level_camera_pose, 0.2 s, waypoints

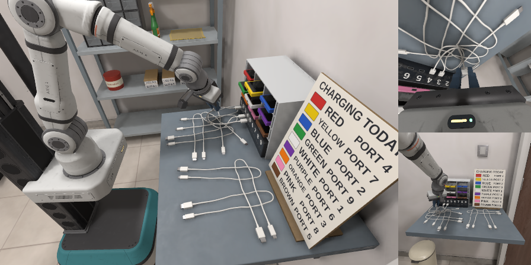R 37 443 647, 35 87 35, -71 0 70, 15. Camera 508, -3 66 75, 100 5 0
R509611412535587535429500570015

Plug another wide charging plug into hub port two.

R514611413546586522456501590000
